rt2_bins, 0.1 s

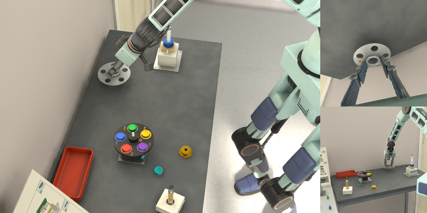R 614 -339 68, 36 -40 -85, 74 67 0, 44. Camera 817 684 1105, -22 -60 -77, -94 34 1

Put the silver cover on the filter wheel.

0 129 141 142 127 128 145 186
